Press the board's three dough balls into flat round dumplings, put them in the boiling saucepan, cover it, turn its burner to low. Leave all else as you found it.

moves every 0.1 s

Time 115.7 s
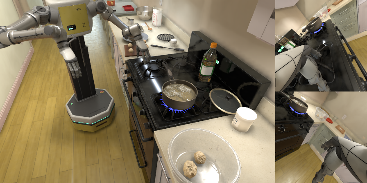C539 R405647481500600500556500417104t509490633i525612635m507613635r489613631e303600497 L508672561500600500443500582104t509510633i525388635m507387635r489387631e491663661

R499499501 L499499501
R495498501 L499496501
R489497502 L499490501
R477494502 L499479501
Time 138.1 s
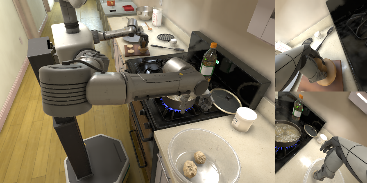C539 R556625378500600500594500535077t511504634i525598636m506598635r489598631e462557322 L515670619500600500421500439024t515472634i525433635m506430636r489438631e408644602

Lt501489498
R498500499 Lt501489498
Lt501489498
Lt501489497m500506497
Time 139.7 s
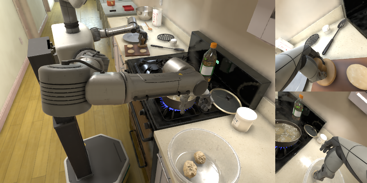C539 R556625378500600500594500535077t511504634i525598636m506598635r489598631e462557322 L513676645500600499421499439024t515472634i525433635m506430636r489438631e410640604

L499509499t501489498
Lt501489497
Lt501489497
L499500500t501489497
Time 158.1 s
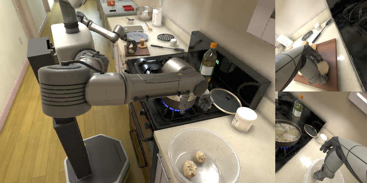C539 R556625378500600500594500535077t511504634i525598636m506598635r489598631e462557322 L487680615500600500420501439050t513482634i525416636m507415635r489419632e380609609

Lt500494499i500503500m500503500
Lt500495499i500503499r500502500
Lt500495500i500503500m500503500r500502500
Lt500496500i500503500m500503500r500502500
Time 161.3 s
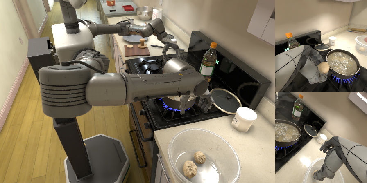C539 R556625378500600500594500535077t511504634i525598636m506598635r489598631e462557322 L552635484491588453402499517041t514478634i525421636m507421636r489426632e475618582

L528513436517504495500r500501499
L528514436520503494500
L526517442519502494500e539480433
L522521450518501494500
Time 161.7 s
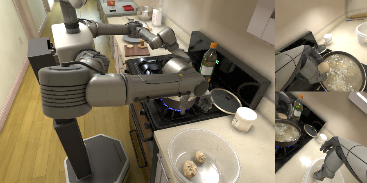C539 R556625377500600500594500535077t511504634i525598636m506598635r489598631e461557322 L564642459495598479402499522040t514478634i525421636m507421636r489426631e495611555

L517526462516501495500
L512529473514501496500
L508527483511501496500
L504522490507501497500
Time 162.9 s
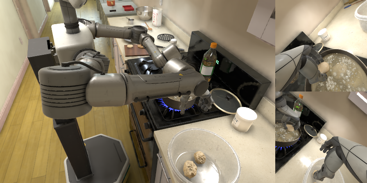C539 R556625378500600500594500535077t511504634i525598636m506598635r489598631e462557322 L569656448500600500403500524040t514478634i525421636m507421636r489426631e502611534

hold
hold
hold
Lt500499500r500499500
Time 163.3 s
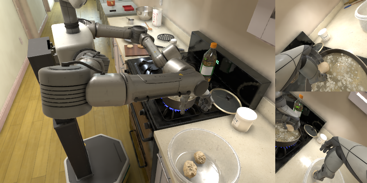C539 R556625378500600500594500535077t511504634i525598636m506598635r489598631e462557322 L569656448500600500403500524040t514478634i525421636m507421636r489426631e502611534

Lt499503500i500496500m500496500r500493501
Lt499508500i500492500m500492500r500487500
Lt499509500i500491500m500491500r500487500
Lr500491500
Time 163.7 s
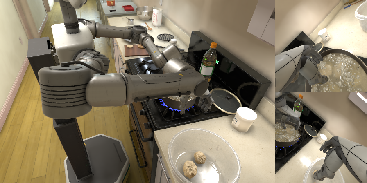C539 R556625378500600500594500535077t511504634i525598636m506598635r489598631e462557322 L569656448500600500403500524056t513485634i525413636m507413636r489413631e502611534

hold
hold
hold
L498495502
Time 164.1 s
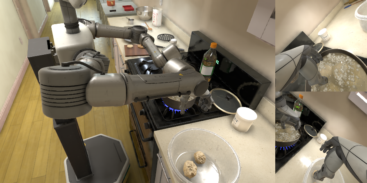C539 R556625378500600500594500535077t511504634i525598636m506598635r489598631e462557322 L569656448500600500403500524059t512487634i525412636m507411636r489411632e502611534

L497487504500499500500
L493476513500496500500
L487466526500494500500e498480522
L481467541500493500500
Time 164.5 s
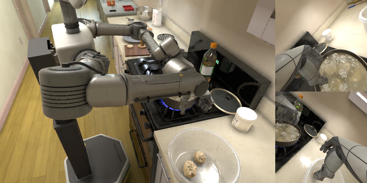C539 R556625377500600500594500535077t511504634i525598636m506598635r489598631e462557322 L566646455501600500402501519059t512487634i525412636m507411636r489411632e501606539

L475474555500492500500
L472483563500492501500
L471488566500492501500
L471490566501491501500e473495553
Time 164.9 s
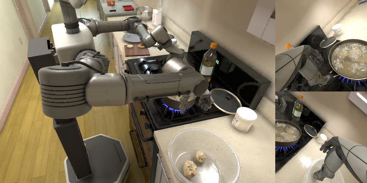C539 R556625378500600500594500535077t511504634i525598636m506598635r489598631e461557322 L555640480501600499400501507059t512487634i525412636m507411636r489411632e494604561

L470492566501491501500e469495552
L470494565501492501500e465498550
L470497566500492501500e461499548
L470499567500492501500e456498547
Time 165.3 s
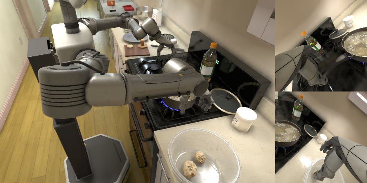C539 R556625378500600500594500535077t511504634i525598636m506598635r489598631e461557322 L544637506501600499400501496059t512487634i525412636m507411636r489411632e479603582

L470503568501491501500
L470505567501491501500
L470509566500492501500
L470512565500492501500
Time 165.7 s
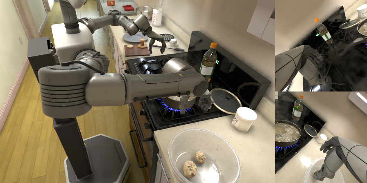C539 R556625378500600500594500535077t511504634i525598636m506598635r489598631e461557322 L532640533501600499401501484059t512487634i525412636m507411636r489411632e457604600

L471514565501492501500e439498530
L471515564501491500500e438496525
L471515564500491500500e438493520
L471515563500492500500e439491515
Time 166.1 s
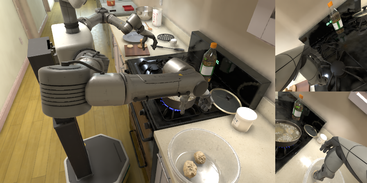C539 R556625378500600500594500535077t511504634i525598636m506598635r489598631e462557322 L521647559500600500404500472059t512487634i525412636m507411636r489411632e431603610

L471515564500492501500
L471514564501492500500
L471515564501492500500
L472515564500491500500
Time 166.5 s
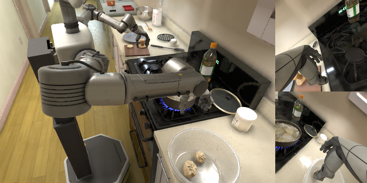C539 R556625378500600500594500535077t511504634i525598636m506598635r489598631e462557322 L509653586500600500408500462059t512487634i525412636m507411636r489411632e406597613

L472515563500491500500
L471515563500492500500
L471515563501492500500
L472514563501492500500e477481494
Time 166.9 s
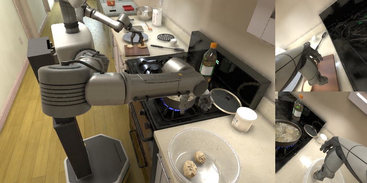C539 R556625378500600500594500535077t511504634i525598636m506598635r489598631e462557322 L498659611500600500413500451059t512487634i525412636m507411636r489411632e390590612

L472514563501491500500e481486495
L472514561501492500500e484489495
L473514557500492500500
L478511547500494500500
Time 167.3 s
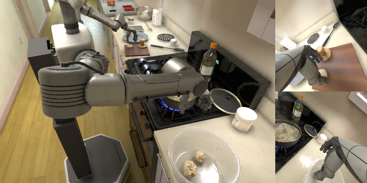C539 R556625378500600500594500535077t511504634i525598636m506598635r489598631e462558322 L487665636500600499419500442059t512487634i525412636m507411636r489411632e383585609

L485506533501495500500
L492504517
L497501506
hold
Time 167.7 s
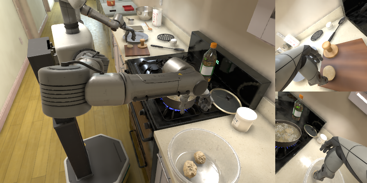C539 R556625378500600500594500535077t511504634i525598636m506598635r489598631e462558322 L484667643500600500420500439059t512487634i525412636m507411636r489411632e382585609

L499499499
hold
hold
hold
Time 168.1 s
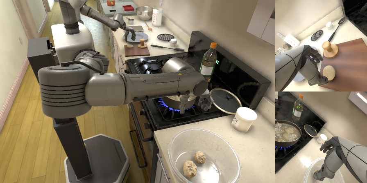C539 R556625378500600500594500535077t511504634i525598636m506598635r489598631e462558322 L484667643500600501420500439059t512487634i525412636m507411636r489411632e382585609

hold
L500499498
hold
L500499498
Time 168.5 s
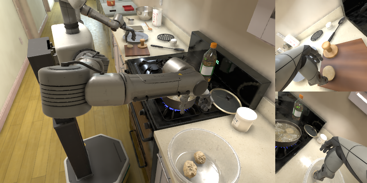C539 R556625378500600500594500535077t511504634i525598636m506598635r489598631e462558322 L484667643500600501420500439059t512487634i525412636m507411636r489411632e382585609

hold
hold
L499506499r500499500
L500515498t499504500i500496500m500496500r500496500
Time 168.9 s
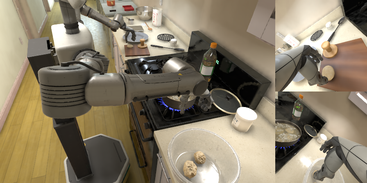C539 R556625378500600500594500535077t511504634i525598636m506598635r489598631e462558322 L484669642500600501420500439059t512487634i525412636m507411636r489411632e382585609

L501525498t499505500i500495500m500495500r500495500
L501530499
L500526499
L499517499i500499500
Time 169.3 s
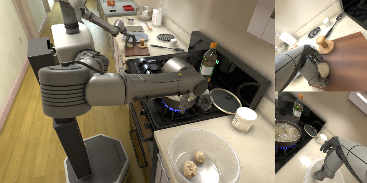C539 R556625378500600500594500535077t511504634i525598636m506598635r489598631e462558322 L485680642500600500420500439069t512492634i525407636m507407636r489406632e385592611

L498507500
hold
hold
Lm499500500
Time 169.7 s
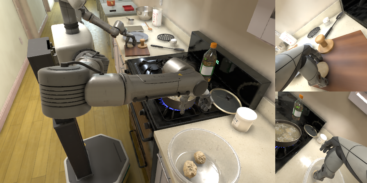C539 R556625378500600500594500535077t511504634i525598636m506598635r489598631e462558322 L485680642500600501420500439069t512492634i525407636m507406636r489406632e385594611

hold
hold
L499499499i500501500m500502500r500501500
Lt501497500i500505500m500505500r500505500
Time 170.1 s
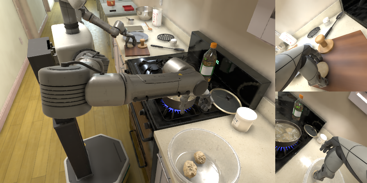C539 R556625378500600500594500535077t511504634i525598636m506598635r489598631e462558322 L485681642500600501420500439069t512492634i525407636m506407635r489407632e385594611

Lt501493500i500508500m500509500r500508500
Lt502490500i500510500m500511500r500510500
Lt502490500i500505500m500505500r500505500
Lt501497500i500505500m500505500r500505500
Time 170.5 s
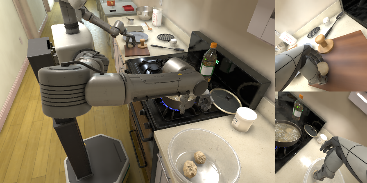C539 R556625378500600500594500535077t511504634i525598636m506598635r489598631e462558322 L485680642500600501420500439051t513483634i525416636m506416636r489416632e385594611

Lt501497500
L499499500t500499500i500501500m500501500r500503500
Lt500494499i500504499m500502499r500505500
Lt501493499m500502499r500505500
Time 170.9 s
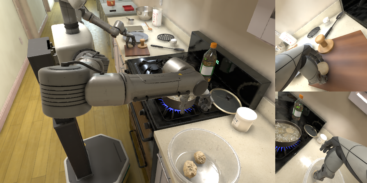C539 R556625378500600500594500535077t511504634i525598636m506598635r489598631e462558322 L485680642500600501420500439047t513482634i525419635m506417635r489421632e385594611

Lt500493499m500503499
Li500503500m500503500r500502500
Lr500502500
Lt500496500
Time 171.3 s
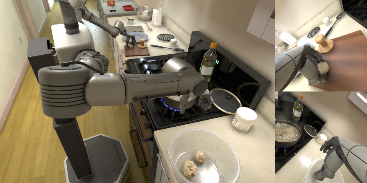C539 R556625378500600500594500535077t511504634i525598636m506598635r489598631e462558322 L485680642500600501420500439042t514479634i525421635m506419635r489424632e385594611

L499497499t500497500m500502500r500502500
L499491499m500502500r500502499
L500484496499500499500m500503500r500503499
L502478491496500497500t500498500
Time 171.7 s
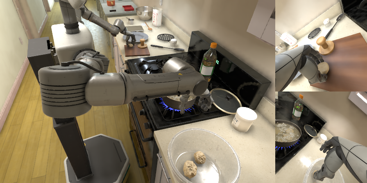C539 R556625378500600500594500535077t511504634i525598636m506598635r489598631e462558322 L485676641501600499421500439041t514479634i525422635m506420636r489426631e384592610

L506476481492501495500
L511477466487502491500
L515479453482503487500
L517480445478504485500t500498500i500501500
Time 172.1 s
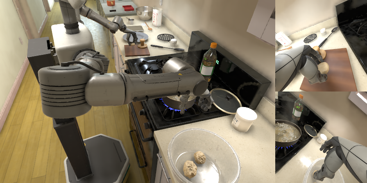C539 R556625378500600500594500535077t511504634i525598636m506598635r489598631e462558322 L491667626514597480419500442041t514479634i525422635m506421636r489427631e381586609

L519479441478504485500r500501500
L521480439481505487500
L522480437486507491500
L523479435492509495500i500501500r500501500
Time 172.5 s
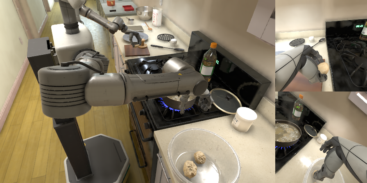C539 R556625378500600500594500535077t511504634i525598636m506598635r489598631e462558322 L500659600526586457414500449041t514479634i525422635m506421636r489427631e381586609

L523478434497510498500
L523478435499511500500m500502500e526514507
L523478435499511500500e530514508
L523478436499511500500
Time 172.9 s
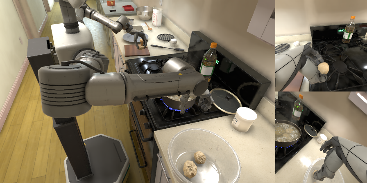C539 R556625378500600500594500535077t511504634i525598636m506598635r489598631e462557322 L510650573519585452407500462040t514479634i525423635m506422636r489428631e390591612

L523478435500511499500i500501500r500501500
L523478436500511499500
L523478436499511500500
L523478437499511500500
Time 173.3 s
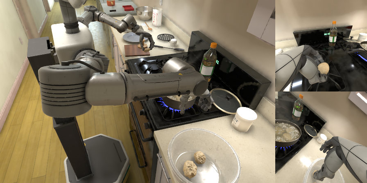C539 R556625378500600500594500535077t511504634i525598636m506598635r489598631e462557322 L520642547512585449403499477040t514479634i525423635m506422636r489428631e409600613

L523478436500511500500e563513493
L523480435500511499500e567510487
L524483435500511499500e567507483
L524487435499512500500
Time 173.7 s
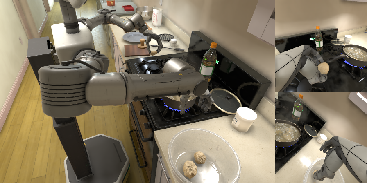C539 R556625378500600500594500535077t511504634i525598636m506598635r489598631e462557322 L530634520504586448400500493039t514479634i525423635m506422636r489429631e436604609

L524491434499513500500
L524496434500513499500
L523501434501513499500
L523505433504511499500e560501456
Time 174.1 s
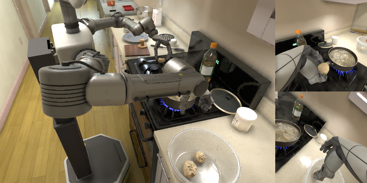C539 R556625378500600500594500535077t511504634i525598636m506598635r489598631e462557322 L540634493493586450401499512039t514478634i525423635m506422636r489429631e463607595

L523509433509509498500
L522514433517506496500
L521518436521504494500i500501500
L517523444522503493500
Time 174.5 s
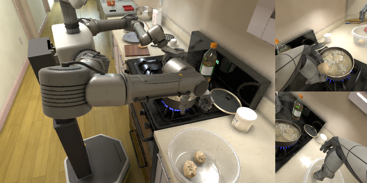C539 R556625377500600500594500535077t511504634i525598636m506598635r489598631e461557322 L550641466494596472402499520039t514478634i525424635m506422636r489429631e488603571

L513526455520503494500
L509530467518502495500e524496448
L507529478515502496500t500498500e516499459
L504524488510501497500m500502500e510503471
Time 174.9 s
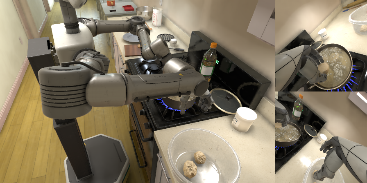C539 R556625378500600500594500535077t511504634i525598636m506598635r489598631e462557322 L554653454498600496403499524039t514478634i525424635m506422636r489429631e499601549

L502517494506501498500r500501500e505505483
L500508498503500498500i500501500e502503492
Lt500498499m500502499
hold
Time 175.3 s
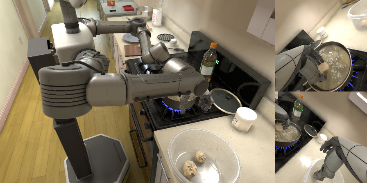C539 R556625378500600500594500535077t511504634i525598636m506598635r489598631e462557322 L555656453500600500403500524037t514478634i525424635m506423636r489430631e500602544

Li500501500
Lt500498500
hold
L498499502
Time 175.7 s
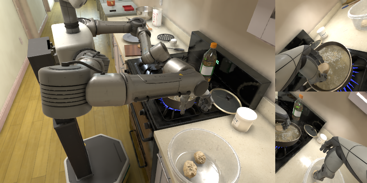C539 R556625378500600500594500535077t511504634i525598636m506598635r489598631e462557322 L555656453500600500403500524037t514477634i525425635m506424635r489430631e500602545

hold
L498498502
hold
hold
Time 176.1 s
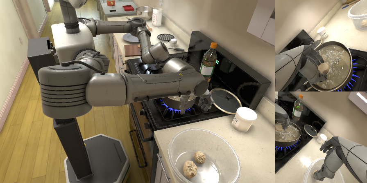C539 R556625378500600500594500535077t511504634i525598636m506598635r489598631e462557322 L554656453500600500403500524037t514477634i525425635m506424635r489430631e500602545

hold
Lt500499500i500499500m500499500r500498501
Lt499505500i500493500m500494500r500490501
Lt499509500i500488500m500489500r500488500
